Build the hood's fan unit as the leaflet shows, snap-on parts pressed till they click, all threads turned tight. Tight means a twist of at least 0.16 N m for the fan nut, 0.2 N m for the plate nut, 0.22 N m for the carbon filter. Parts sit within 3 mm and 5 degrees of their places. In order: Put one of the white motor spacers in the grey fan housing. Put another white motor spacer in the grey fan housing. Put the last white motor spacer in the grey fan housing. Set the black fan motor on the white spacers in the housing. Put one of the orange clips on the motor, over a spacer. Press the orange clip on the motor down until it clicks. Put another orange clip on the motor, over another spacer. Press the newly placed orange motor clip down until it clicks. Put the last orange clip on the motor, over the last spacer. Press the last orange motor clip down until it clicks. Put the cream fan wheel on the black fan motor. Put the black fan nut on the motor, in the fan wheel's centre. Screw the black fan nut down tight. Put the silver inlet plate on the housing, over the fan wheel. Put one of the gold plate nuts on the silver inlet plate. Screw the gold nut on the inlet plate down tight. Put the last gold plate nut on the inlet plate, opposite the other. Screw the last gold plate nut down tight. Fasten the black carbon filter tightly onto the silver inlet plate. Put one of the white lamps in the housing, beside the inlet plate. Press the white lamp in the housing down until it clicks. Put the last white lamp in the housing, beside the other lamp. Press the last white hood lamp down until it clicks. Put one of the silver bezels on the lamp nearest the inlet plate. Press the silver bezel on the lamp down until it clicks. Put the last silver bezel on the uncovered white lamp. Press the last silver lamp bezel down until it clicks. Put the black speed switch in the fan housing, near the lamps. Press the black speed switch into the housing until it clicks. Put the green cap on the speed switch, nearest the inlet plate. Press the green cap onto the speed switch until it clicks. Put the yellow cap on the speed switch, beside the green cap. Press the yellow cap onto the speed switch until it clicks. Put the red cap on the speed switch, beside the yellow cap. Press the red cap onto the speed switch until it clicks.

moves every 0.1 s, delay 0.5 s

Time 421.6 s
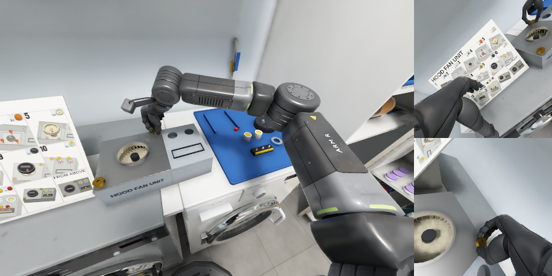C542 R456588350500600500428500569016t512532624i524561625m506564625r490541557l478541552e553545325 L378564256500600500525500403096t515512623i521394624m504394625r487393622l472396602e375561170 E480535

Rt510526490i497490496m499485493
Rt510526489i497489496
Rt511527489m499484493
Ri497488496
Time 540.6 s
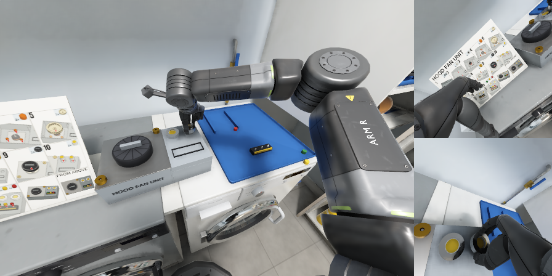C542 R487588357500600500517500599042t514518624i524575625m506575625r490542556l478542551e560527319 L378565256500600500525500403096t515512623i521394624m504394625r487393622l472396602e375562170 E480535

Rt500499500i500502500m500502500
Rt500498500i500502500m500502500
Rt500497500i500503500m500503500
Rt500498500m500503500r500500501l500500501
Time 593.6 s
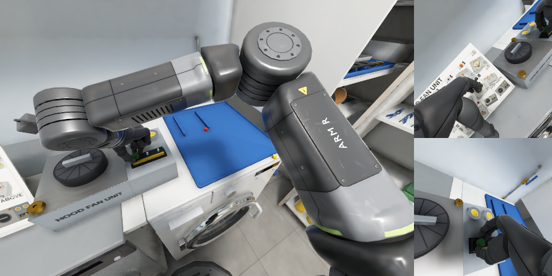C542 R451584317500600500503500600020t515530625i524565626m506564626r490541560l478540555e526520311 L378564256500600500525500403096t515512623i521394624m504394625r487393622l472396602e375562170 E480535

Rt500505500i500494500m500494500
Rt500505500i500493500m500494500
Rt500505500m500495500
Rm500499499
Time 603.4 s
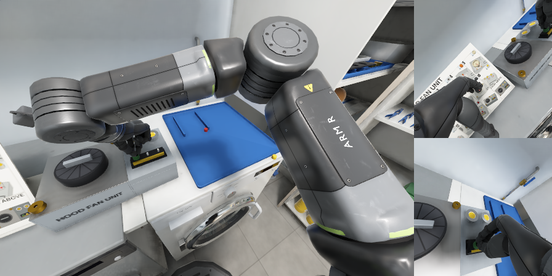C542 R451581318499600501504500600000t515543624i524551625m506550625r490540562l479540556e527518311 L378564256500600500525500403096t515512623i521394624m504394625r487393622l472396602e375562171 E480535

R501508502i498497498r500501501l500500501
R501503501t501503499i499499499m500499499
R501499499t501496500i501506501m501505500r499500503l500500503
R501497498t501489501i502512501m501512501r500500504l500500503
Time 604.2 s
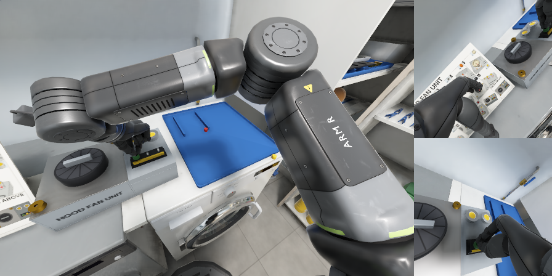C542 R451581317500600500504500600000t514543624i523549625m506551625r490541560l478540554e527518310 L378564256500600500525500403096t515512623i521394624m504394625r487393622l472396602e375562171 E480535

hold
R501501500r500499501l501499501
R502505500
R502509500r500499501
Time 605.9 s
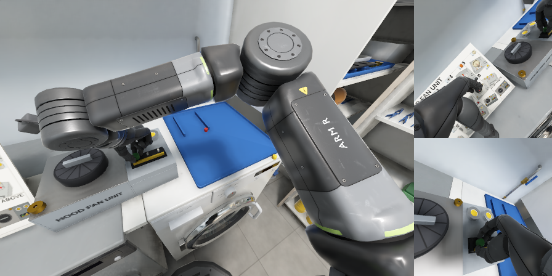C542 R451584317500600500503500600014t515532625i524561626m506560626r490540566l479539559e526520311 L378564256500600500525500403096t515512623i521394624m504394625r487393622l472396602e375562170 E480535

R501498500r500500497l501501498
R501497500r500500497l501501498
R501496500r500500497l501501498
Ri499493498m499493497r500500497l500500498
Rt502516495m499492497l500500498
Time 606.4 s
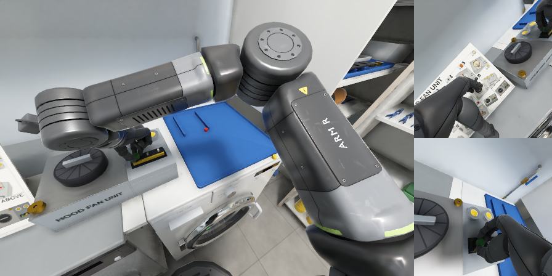C542 R451584317500600500503500600011t515534624i524560625m506559625r490540563l479539557e526520311 L378564256500600500525500403096t515512623i521394624m504394625r487393622l472396602e375562170 E480535

Rt502518494i498491497m499491496r500501498l500500498
Rm500491496l500501498
Rt502514496i499493498m500493497
Rt501505499i500498499m500498499r500499500l500500501
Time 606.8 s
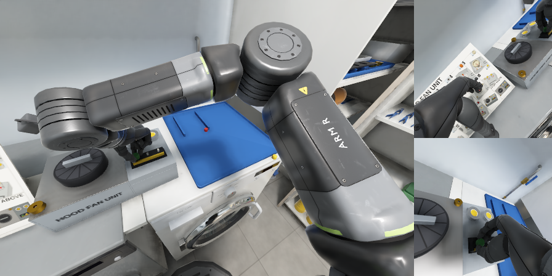C542 R451584317500600500503500600012t515534624i524560625m506560625r490540560l479541554e526520311 L378564256500600500525500403096t515512623i521394624m504394625r487393622l472396602e375562170 E480535

R501498500t500499500i500501500m500501500r500499501
Rt500499500i500502500m500502500
Rt500499500i500502500m500502500
Rt500498500i500503500m500502500
Rt500496499i500504500m500504500
hold
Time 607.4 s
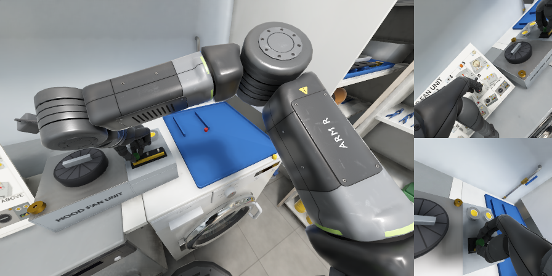C542 R451584317500600500503500600012t515533625i524560625m506560626r491540558l479541552e526520311 L378564256500600500525500403096t515512623i521394624m504394625r487393622l472396602e375562170 E480535

Rt500498500r500500503l501499502
Rr500500504l501498503
R502495499t500501500r500499503l500498503
R502487499r500500502l500499503
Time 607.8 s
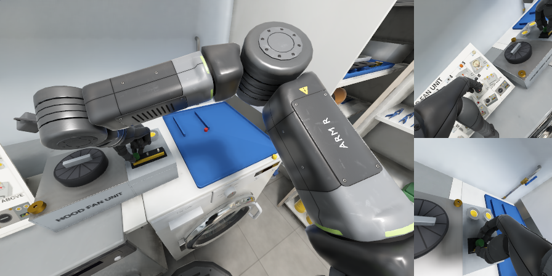C542 R451583317500600500503500600019t515530625i524564625m506563626r491540558l478541553e526520311 L378564256500600500525500403096t515512623i521394624m504394625r487393622l472396602e375562170 E480535

R504481500500501500500r500500502
R507480501500502500500l500500502
R515485503500504500500r499500502e510489497
R524493505500507500500l500500501
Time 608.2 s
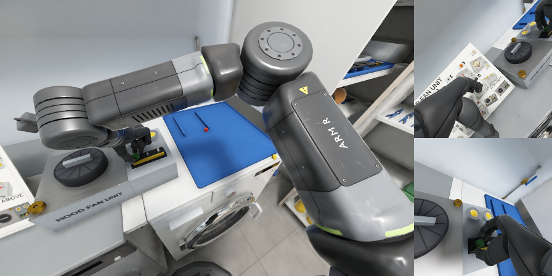C542 R451583317500600500503500600023t515528624i524565625m506565626r491539562l479539556e526520311 L378564256500600500525500403096t515512623i521394624m504394625r487393622l472396602e375562170 E480535

R536501508500510500500l500501501
R547507510500513500500m501500500r500501501
R555509512500516500500r500501501
R559511512500518500500e538500507
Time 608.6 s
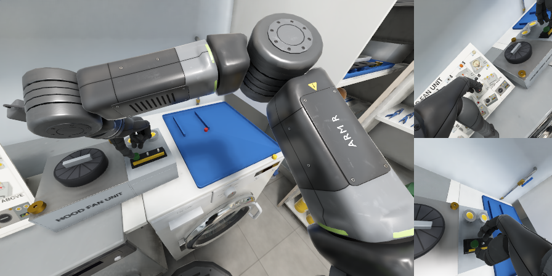C542 R455576317500600500507500600022t515528624i524565625m506565626r490539564l479538558e529517310 L378564256500600500525500403096t515512623i521394624m504394625r487393622l472396602e375562170 E480535

R560511512500518500500e539501505
R559511512500517499500e541502504
R559511513500517499500e543506504
R560511513500518499500e543500498
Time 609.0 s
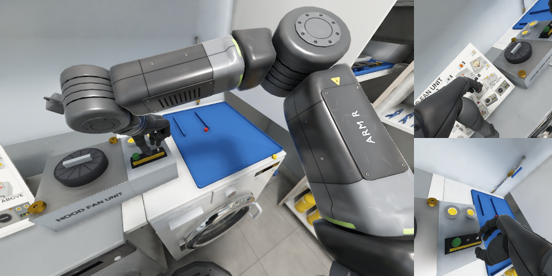C542 R470578321500600500522500598022t515528624i524565625m507565626r490540566l478539559e541516313 L378564256500600500525500403096t515512623i521394624m504394625r487393622l472396602e375562170 E480535

R560511512500518500500e543495492
R561510512500518500500e543499491
R559510512499517500500e544507493
R559511513499517499500e544512493
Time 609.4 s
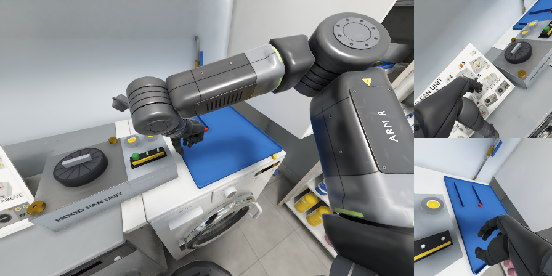C542 R492583325500600500544500590022t515528624i524565625m507565626r490540566l478539559e557517315 L378564256500600500525500403096t515512623i521394624m504394625r487393622l472396602e375562170 E480535

R560512513500518499500
R561512513500518499500
R560510513500518499500
R560511513500517499500e543518483
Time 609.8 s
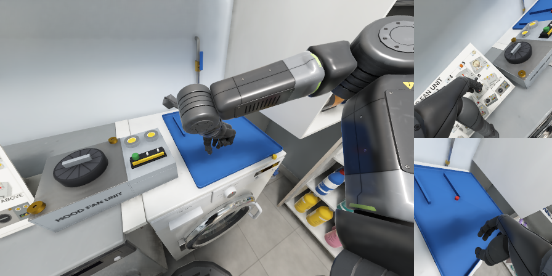C542 R515587330499600500564500577022t515528624i524566625m507565626r490540566l478539559e575517312 L378564256500600500525500403096t515512623i521394624m504394625r487393622l472396602e375562170 E480535

R559511513500517500500e542524482
R559511512501517500500
R559511512501518499500
R557511512500517499500
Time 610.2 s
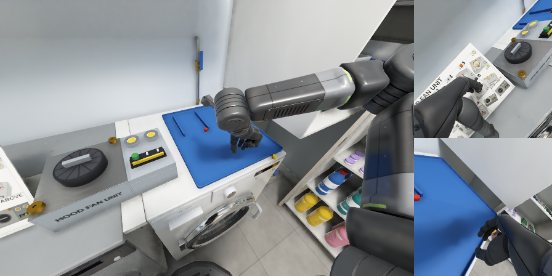C542 R538592335500600500581500559022t515529624i524566625m507565626r490540566l478539559e592524307 L378564256500600500525500403096t515512623i521394624m504394625r487393622l472396602e375562170 E480535

R549509511500515499500
R538507509500511500500
R524507505500507499500
R512507503500504499500
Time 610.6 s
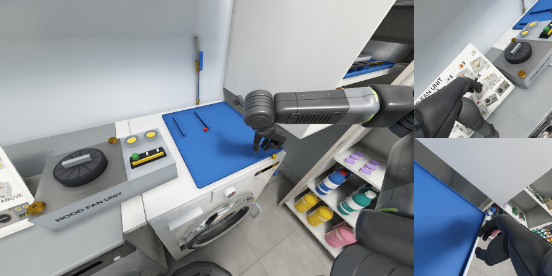C542 R561597340499600500592500539022t515529624i524566625m507565626r490540566l478539559e608534300 L378564256500600500525500403096t515512623i521394624m504394625r487393622l472396602e375562170 E480535

R505507501
R501505501
hold
hold
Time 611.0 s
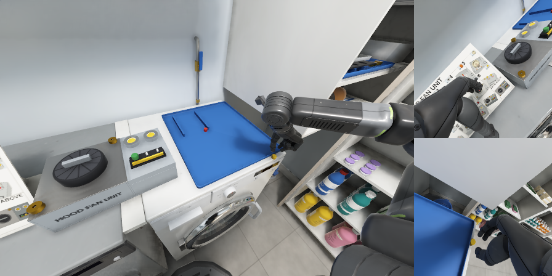C542 R576600343499600500597501524022t515529624i524566625m507565626r490540566l478539559e616541294 L378564256500600500525500403096t515512623i521394624m504394625r487393622l472396602e375562170 E480535

R500500500
Re499497500
hold
hold
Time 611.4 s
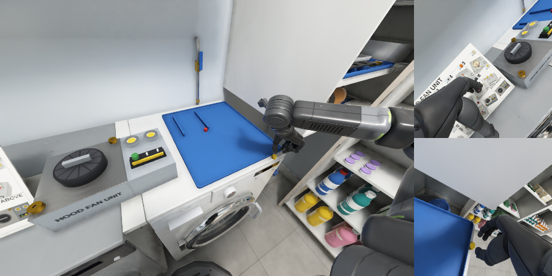C542 R577602343500600500597500523022t515529624i524566625m507565626r490540566l478539559e616542294 L378564256500600500525500403096t515512623i521394624m504394625r487393622l472396602e375562170 E480535

hold
hold
hold
hold
R499500501
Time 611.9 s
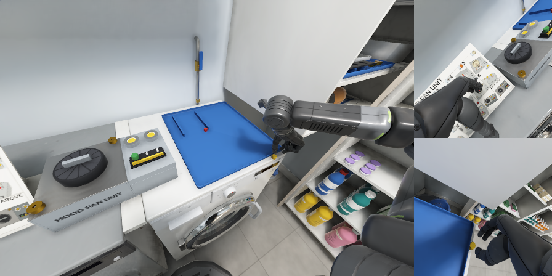C542 R577602343500600500597500523022t515529624i524566625m507565626r490540566l478539559e616541294 L378564256500600500525500403096t515512623i521394624m504394625r487393622l472396602e375562170 E480535

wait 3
R500504500
R500510500
R500516500
R499517500e501511503
R499515501e500509503
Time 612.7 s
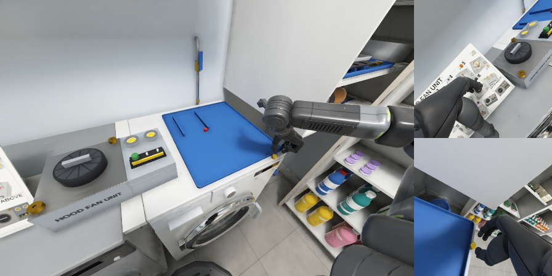C542 R577602343500600500597500523022t515529624i524566625m507565626r490540566l478539559e616541294 L378564256500600500525500403096t515512623i521394624m504394625r487393622l472396602e375562170 E480535

R500511500t500502500i500497500m500496500
R500506501t500504500i500495500m500494500
R500503500t500504500i500494500m500494499
Rt500504500i500494500m500494499
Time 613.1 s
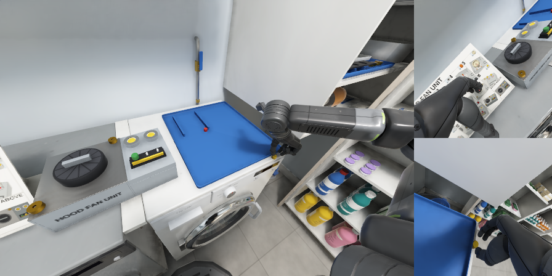C542 R577608343500600500597500523022t515529624i524566625m507565626r490540566l478539559e615543295 L378564256500600500525500403096t515512623i521394624m504394625r487393622l472396602e375562170 E480535

Rt500499500i499499500m500494500
Rt500501500i499498499m499500500
Rt501506499i499496499m499500499r500500499
Rt501507498r500500497l501500497
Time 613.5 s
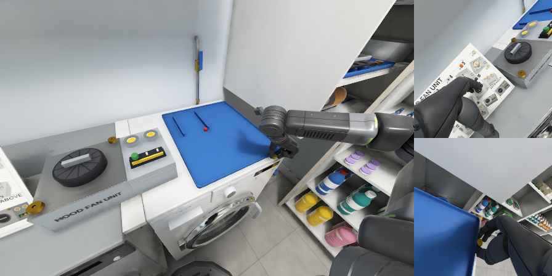C542 R577611343500600500597500523015t515531624i524561626m507560626r490540566l478539559e615544296 L378564256500600500525500403096t515512623i521394624m504394625r487393622l472396602e375562170 E480535

Rt501507498m500498499
Rr500500497
Rt501505499i499495498r500501497l500500498
hold
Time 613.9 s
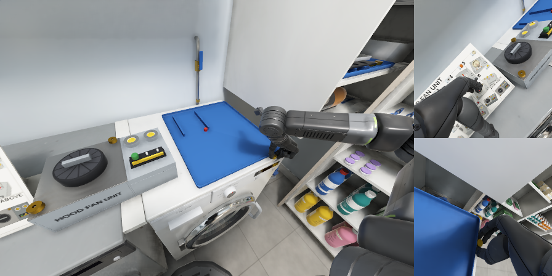C542 R577611343500600500597500523013t515531625i524560626m506558625r490540566l478539559e615544296 L378564256500600500525500403096t515512623i521394624m504394625r487393622l472396602e375562170 E480535

R500495500
R500487500t501506499i499496499r500501499l500501499
R498478500500499500500
R494474499500498500500
